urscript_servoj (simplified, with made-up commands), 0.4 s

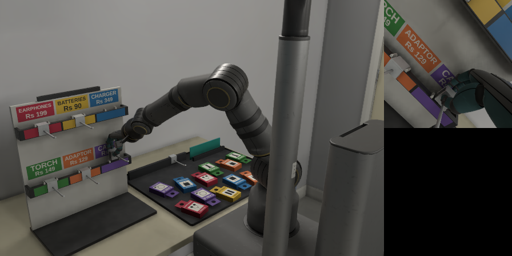R joints -68 27 -51 108 -15 6 43, 563 180 200, 27 0 -96, 96 3 27, 16, tips 15 44 100, 18 73 106, 3 72 105. Torso joints 579. Base. Camera -415 714 682, 70 -63 -34, -67 -75 0
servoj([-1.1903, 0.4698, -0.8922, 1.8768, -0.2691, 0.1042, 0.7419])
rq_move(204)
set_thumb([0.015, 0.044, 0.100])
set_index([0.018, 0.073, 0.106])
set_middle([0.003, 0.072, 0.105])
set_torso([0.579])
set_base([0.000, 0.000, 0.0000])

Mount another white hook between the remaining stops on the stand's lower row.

servoj([-1.1731, 0.5160, -0.8758, 1.8783, -0.2574, 0.0725, 0.7504])
rq_move(250)
set_thumb([0.015, 0.054, 0.095])
set_index([0.018, 0.067, 0.106])
set_middle([0.003, 0.067, 0.104])
set_base([0.000, 0.000, 0.0001])
